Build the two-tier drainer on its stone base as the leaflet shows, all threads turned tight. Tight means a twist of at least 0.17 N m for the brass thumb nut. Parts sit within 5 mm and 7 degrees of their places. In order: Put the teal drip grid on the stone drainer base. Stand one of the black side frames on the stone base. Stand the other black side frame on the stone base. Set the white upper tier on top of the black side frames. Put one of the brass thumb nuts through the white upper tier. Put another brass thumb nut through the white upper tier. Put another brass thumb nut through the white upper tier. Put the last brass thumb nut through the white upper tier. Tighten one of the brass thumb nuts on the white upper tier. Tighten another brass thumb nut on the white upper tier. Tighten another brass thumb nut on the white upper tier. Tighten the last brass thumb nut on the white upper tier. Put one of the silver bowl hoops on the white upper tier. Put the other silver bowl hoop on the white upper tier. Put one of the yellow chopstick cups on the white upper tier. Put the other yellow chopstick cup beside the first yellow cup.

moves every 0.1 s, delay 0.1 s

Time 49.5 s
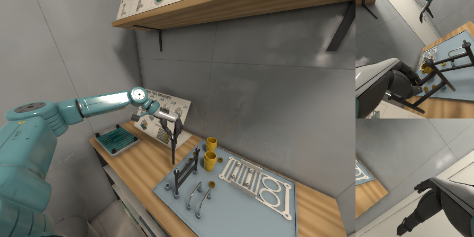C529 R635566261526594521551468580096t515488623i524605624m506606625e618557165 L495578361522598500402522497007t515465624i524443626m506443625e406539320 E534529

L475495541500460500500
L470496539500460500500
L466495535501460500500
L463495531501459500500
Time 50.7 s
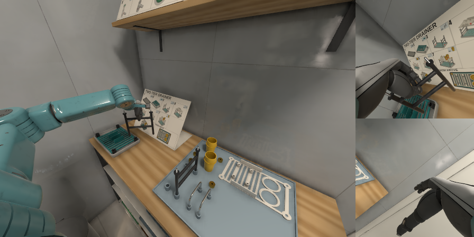C529 R635566261526594521551468580096t515488623i524605624m506606625e618558165 L445575391496598522523522405007t515465624i524444626m506443625e395540311 E534529

L453503487500460501500
L458506485500463501500
Re500501500 L470510487500473501500e502498502
L482514491499484502500
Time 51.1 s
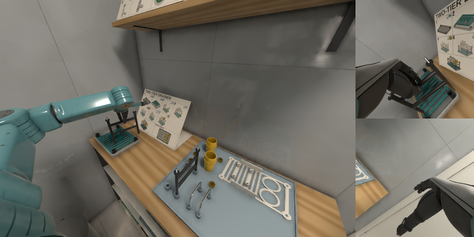C529 R635566261526594521551468580096t515488623i524605624m506606625e618558165 L428576386487598518565522427007t515465624i524444626m506443625e395540312 E534529

L492511496499492501500
L497508498
hold
hold
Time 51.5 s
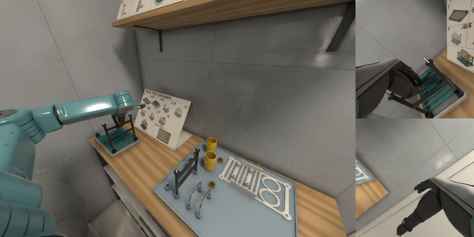C529 R635566261526594521551468580096t515488623i524605624m506606625e618558165 L423581384483598515575522438007t515465624i524444626m506443625e395540312 E534529

Lt502482494i497512495
hold
hold
L501500500
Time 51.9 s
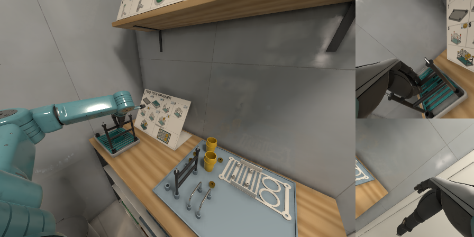C529 R635566261526594521551468580096t515488623i524605624m506606625e618558165 L423581384483598514575522438007t514465624i523444625m506443625e395540312 E534529

L502501501501499500500
L502504501502498499500
L502507500
L501509500
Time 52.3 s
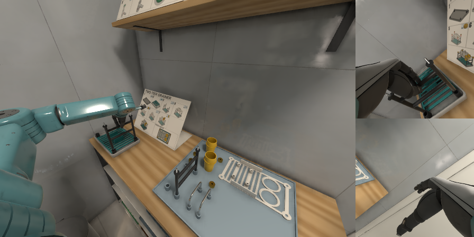C529 R635566261526594521551468580096t515488623i524605624m506606625e618558165 L423582384483597516576523439007t514465624i523444625m506443625e396540312 E534529

L501510500
L500511500
L500510500
L500510500
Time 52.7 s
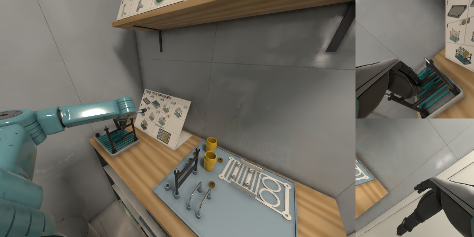C529 R635566261526594521551468580096t515488623i524605624m506606625e618558165 L424587384484597516576523439007t514465624i523444625m506443625e396541312 E534529

L500509500
L500507500
L500504500
hold
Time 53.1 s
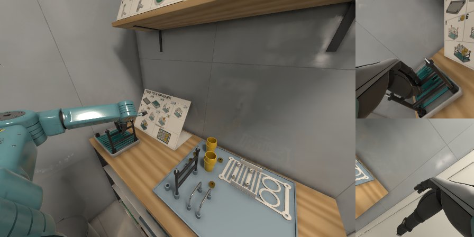C529 R635566261526594521551468580096t515488623i524605624m506606625e618558165 L424590384484597516576523439007t514465624i523444625m506443625e396541313 E534529

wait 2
Lt501491497i499506498m500504498
Lt500499500i500501500m500501500
Lt500501500i500499500m500499500
Lt500501500i500498500m500498500
Lt500501500i500498500m500497500
Lt500502500i500497500m500497500
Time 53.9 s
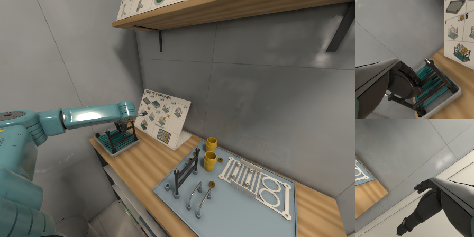C529 R635566261526594521551468580096t515488623i524605624m506606625e618558165 L424590384484597516576523439010t514468625i523442626m506442625e396541313 E534529

Lt500507500i500491500m500492500
Lt501508500i500490500m500491500
hold
hold
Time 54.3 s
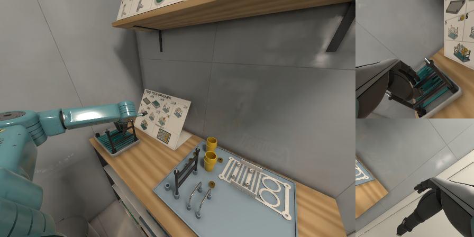C529 R635566261526594521551468580096t515488623i524605624m506606625e618558165 L424590384484597516576523439023t514473625i523435626m506435625e396541313 E534529

hold
Lm500499500
hold
hold
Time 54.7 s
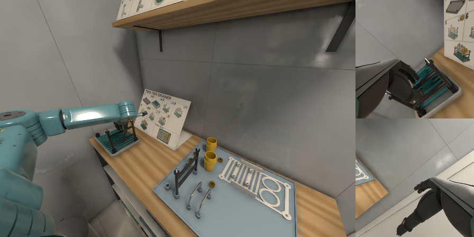C529 R635566261526594521551468580096t515488623i524605624m506606625e618558165 L424590384484597516576523439030t515476625i523431626m506431625e396541313 E534529

hold
hold
hold
hold
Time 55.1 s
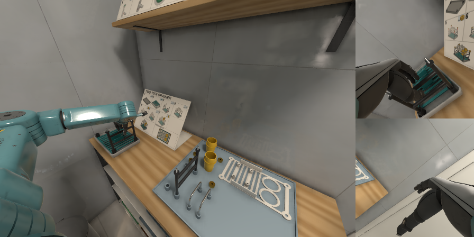C529 R635566261526594521551468580096t515488623i524605624m506606625e618558165 L424590384484597516576523439030t515476625i523431626m506431625e396541313 E534529

L500499500
L500497500
L500491500
L501483500
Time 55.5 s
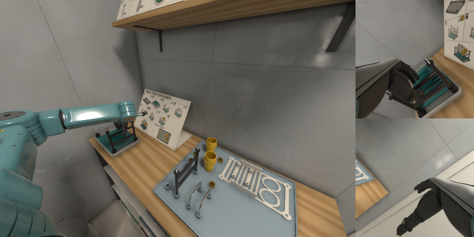C529 R635566261526594521551468580096t515488623i524605624m506606625e618558165 L424590384484597516576523439030t515476625i523431626m506431625e396541313 E534529

L506478498501505500500
L514479496502513500500
L523484493504521500500
L532490491505530500500
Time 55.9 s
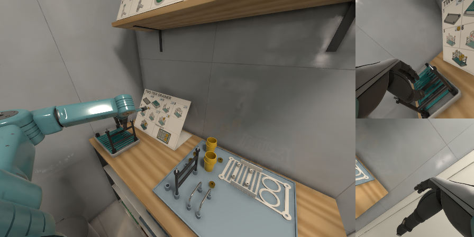C529 R635566261526594521551468580096t515488623i524605624m506606625e618558165 L427582384485597519571523433030t515476625i523431626m506431625e395541311 E534529

L537494488504535501500
L539496485503537503500
L540496483503538504500
L539497482503537505500e490507485
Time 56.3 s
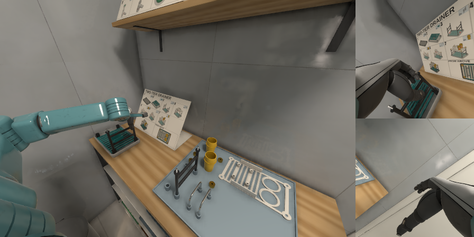C529 R635566261526594521551468580096t515488623i524605624m506606625e618558165 L440579380494596528538528412030t515476625i523431626m506431625e389543305 E534529

L538497481503537506500e493506489
L538497480502537508500e495504492
L538497479502536509500e498501496
L537498478502536509500e500499500
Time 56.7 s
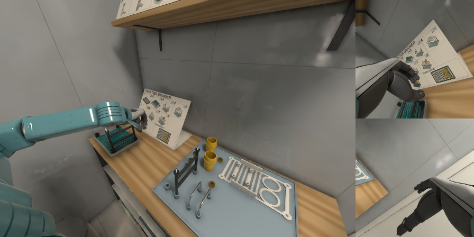C529 R635566261526594521551468580096t515488623i524605624m506606625e618557165 L456576372502594533484533407030t515476625i523431626m506431625e385544300 E534529

L537498478501536508500e502498502
L536499476501537508500e504498506
L535499476501537507500
L534499475500537506500
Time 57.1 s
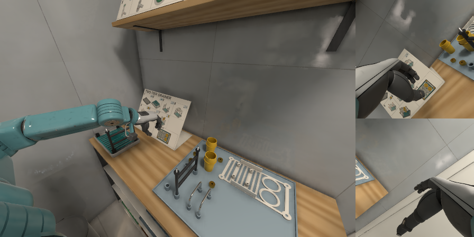C529 R635566261527594521551468580096t515488623i524605624m506606625e618558165 L475576361508594533430529435030t515476625i523431626m506431625e387544301 E534529

L533500474499537505500
L533500474498538504500
L531501474496538502500
L530501473494537500500
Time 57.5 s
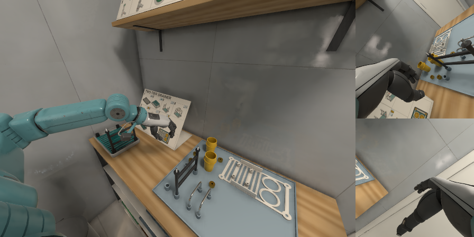C529 R635566261527594521551468580096t515488623i524605624m506606625e618558165 L489575350517595526404522481030t515476625i523431626m506431625e391541308 E534529

L528502473493536499500e525489524
L526502473491536498500
L524502474490535497500
L522505475488533497500
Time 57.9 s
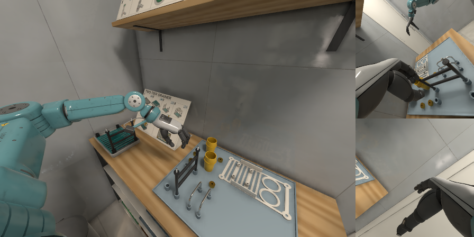C529 R635566261527594521551468580096t515488623i524605624m506606625e618558165 L501576338526596504408524530030t515476625i523431626m506431625e402537318 E534529

L517508479489526498500
L511513486493517498500
L505513493496509499500
L502509497
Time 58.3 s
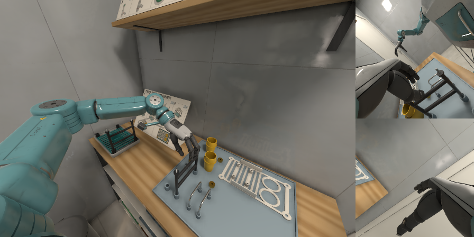C529 R635566261526594521551468580096t515488623i524605624m506606625e618558165 L508579329527595482424532557030t515476625i523431626m506431625e416539326 E534529

L500505499
hold
hold
hold
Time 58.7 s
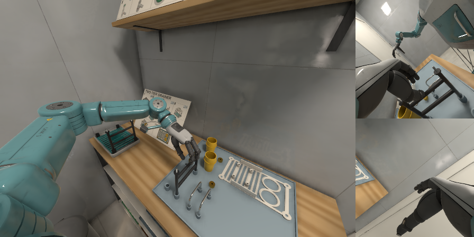C529 R635566261526594521551468580096t515488623i524605624m506606625e618558165 L509582328526594478427534560030t515476625i523431626m506431625e417540327 E534529

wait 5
L500501500
L500503500
L500506501
L500509501501500499500
L501511500
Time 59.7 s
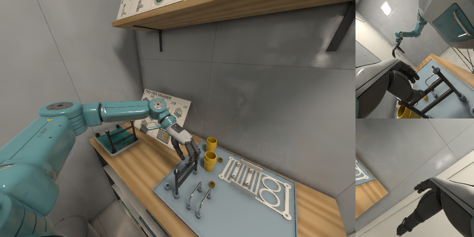C529 R635566261526594521551468580096t515488623i524605624m506606625e618558165 L509584328526594478427534560030t515476625i523431626m506431625e417541327 E534529

L500512500e502501501
L500514500
L500515500
L500511500
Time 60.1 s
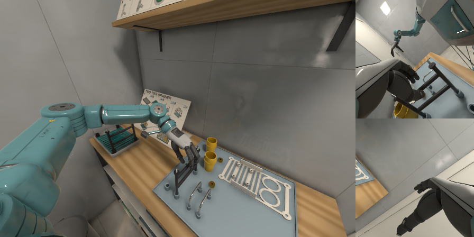C529 R635566261526594521551468580096t515488623i524605624m506606625e618558165 L509589328527594479428534560030t515476625i523431626m506431625e417542327 E534529

L500506500
L500502500
L500501500
hold
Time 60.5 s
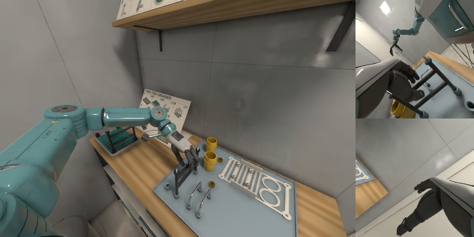C529 R635566261526594521551468580096t515488623i524605624m506606625e618558165 L509592328527594479428534560030t515476625i523431626m506431625e417543327 E534529

hold
Lt500495499i501504499m500502500
Lt500493499i501506499m500505500
Lt500494500i500506500
Lt500496500i500504500m500505500
Lt500497500i500504500m500505500
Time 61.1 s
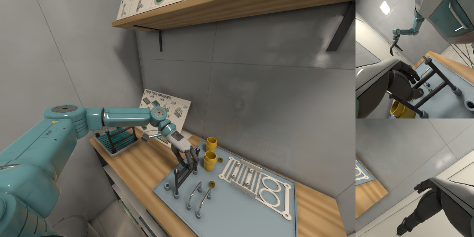C529 R635566261526594521551468580096t515488623i524605624m506606625e618558165 L509592328527594479428534560020t515471624i524436625m506434625e418543327 E534529

Lt500496500i500505500m500505500
Lt500496500i500505500m500505500
Lt500496500i500505500m500505500
Lt500496500i500501500m500505500
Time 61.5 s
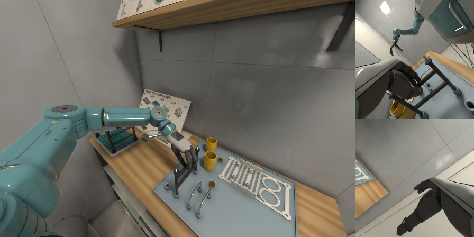C529 R635566261526594521551468580096t515488623i524605624m506606625e618558165 L509592328527594479428534560011t515467624i524441626m506440625e418543327 E534529

Lt500499500i500501500m500501500
Lt500493497i499504498m500502498
Lt501486495i498508497m500505497
Lt502481493i498510496m499508496
Lt502482494i498509497
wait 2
L500498500
L500495500
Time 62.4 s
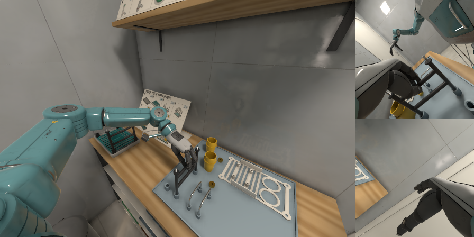C529 R635566261526594521551468580096t515488623i524605624m506606625e618558165 L509592328527594479428534560007t515464624i524443625m506442625e418543327 E534529

L500486500
L500478502500499500500
L498474511500495500500
L494476522500488500500
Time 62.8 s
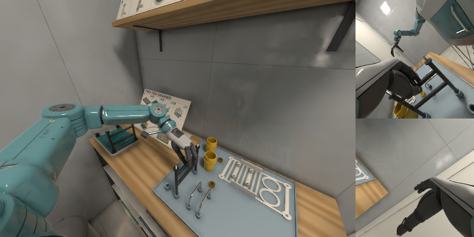C529 R635566261526594521551468580096t515488623i524605624m506606625e618558165 L509587328527594479427534560007t515465624i524443625m506442625e417542327 E534529

L487483540500478500500e481493490
L480489554500470500500e477495487
L474493561500465500500e475498485
L469495562500463500500e475500484
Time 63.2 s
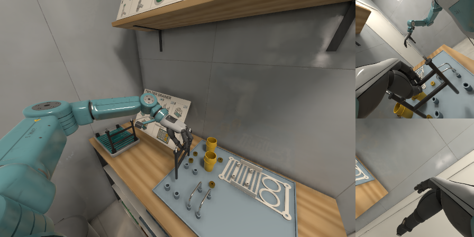C529 R635566261526594521551468580096t515488623i524605624m506606625e618558165 L504579344532594488413534536007t515464624i524443625m506443625e410539323 E534529

L465495561500462500500e477499484
L461494558501462500500
L457494555501463500500
L453496552501463500500
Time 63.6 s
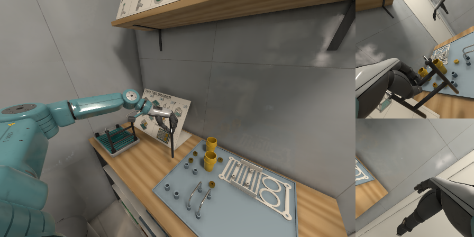C529 R635565261527594521551468580096t515488623i524605624m506606625e618557165 L490577370533594506407534485007t515464624i524443625m506443625e401539316 E534529

L451496550501462500500
L448496547501462500500
L445496544500462500500
L443496541500462500500
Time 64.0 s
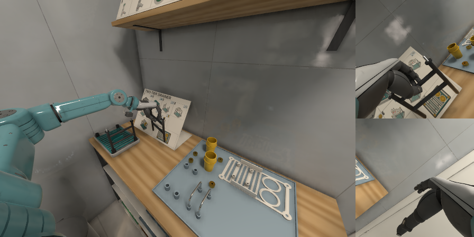C529 R635566261526594521551468580096t515488623i524605624m506606625e618558165 L469575392526594522429534439007t515464624i524443625m506443625e395540311 E534529

L441497538501462500500
L439498535501462501500
L437498531501462501500
L436498527500462501500e504496505
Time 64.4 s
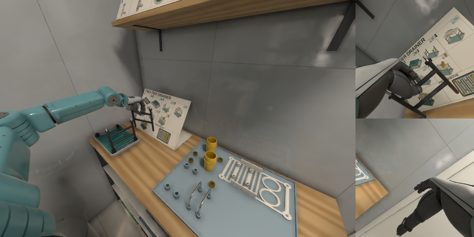C529 R635566261526594521551468580096t515488623i524605624m506606625e618558165 L443574409511594532471534411007t515464624i524443625m506443625e393541310 E534529

L434499523500462501500e507493509
L433499520501462501500
L431500515501462501500
L431502510500463501500
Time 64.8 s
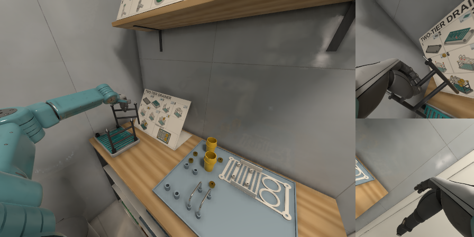C529 R635566261526594521551468580096t515488623i524605624m506606625e618558165 L414574419493594533522534409007t515464624i524443625m506443625e396539313 E534529

L434503504500464501500
L440506500500467501500
L457510498500476501500
L476513498499486501500t501483494
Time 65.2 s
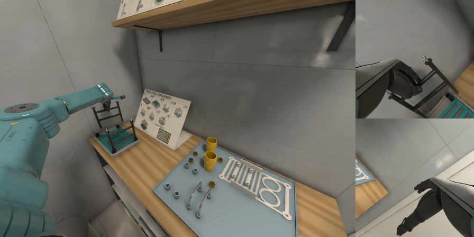C529 R635566261526594521551468580096t515488623i524605624m506606625e618558165 L386576421477594525565534432007t515464624i524443625m506443625e404538319 E534529

L490511499499494501500
L498507500500498501500
hold
hold
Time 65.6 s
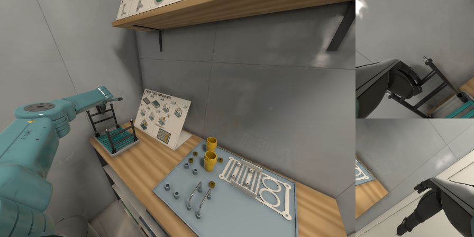C529 R635566261526594521551468580096t515488623i524605624m506606625e618558165 L379580421474594522573534440007t515464624i524443625m506442625e408539322 E534529

L500500500
hold
hold
hold
L500501500
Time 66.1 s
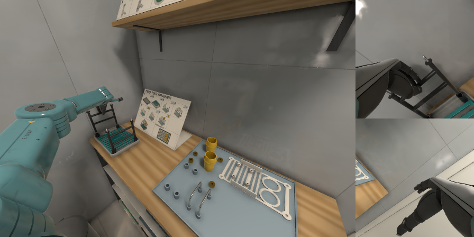C529 R635566261526594521551468580096t515488623i524605624m506606625e618558165 L379581421473594522573534440007t515464624i524443625m506442625e408540322 E534529

L500503500
L500507500500501499500
L500510500
L500512500
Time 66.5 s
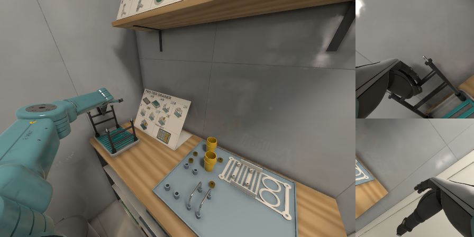C529 R635566261526594521551468580096t515488623i524605624m506606625e618558165 L379583421474594522572534440007t515464624i524443625m506442625e408540322 E534529

L500512499
L500512499e501500501
L500511500
L500508500
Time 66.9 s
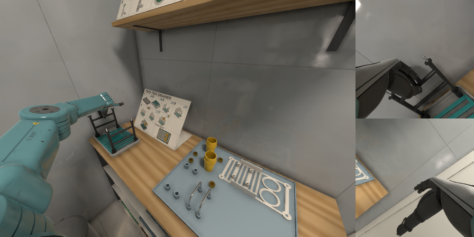C529 R635566261527594521551468580096t515488623i524605624m506606625e618558165 L379588421474594522572534440007t515464624i524443625m506442625e408541322 E534529

L500506500
hold
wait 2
Lt501492497i499505498m500504498
Lt499500500i500501500m500501500
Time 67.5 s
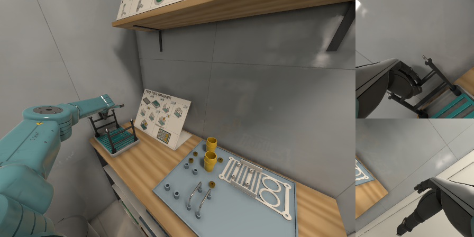C529 R635566261526594521551468580096t515488623i524605624m506606625e618558165 L379590421474594522572534440007t515464624i524443625m506442625e409542322 E534529

Lt500501500i500499500m500499500
Lt500501500i500498500m500498500
Lt500501500i500497500m500497500
Lt500502500i500497500m500497500
Lt500508500i500491500m500492500
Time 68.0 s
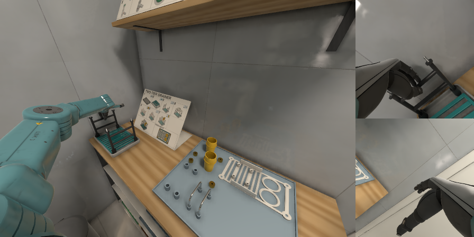C529 R635566261526594521551468580096t515488623i524605624m506606625e618558165 L379590421474594522572534440011t514467624i524441625m506441625e409542322 E534529

Lt501513500i500486500m500487500
Lt501517500i500483500m500483500
Lt501516500i500484500m501483500
Lt500511500
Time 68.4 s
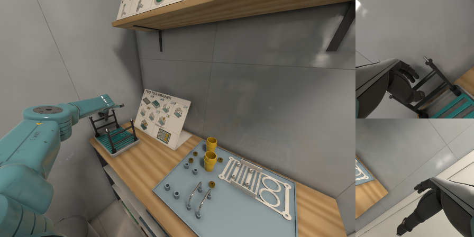C529 R635566261526594521551468580096t515488623i524605624m506606625e618558165 L379590421474594522572534440041t515481625i524425626m506425625e409542322 E534529

hold
hold
Li500499500
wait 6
L500499500
L500497500
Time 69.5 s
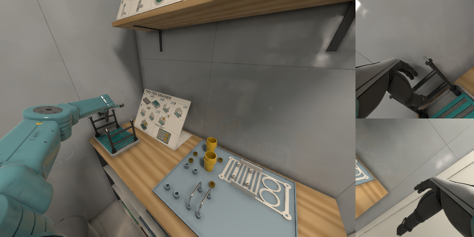C529 R635566261526594521551468580096t515488623i524605624m506606625e618558165 L379590421474594522572534440058t515490624i524417626m507417625e409542322 E534529

L500491500
L501482499
L507478492501502499500
L517480481500505498500
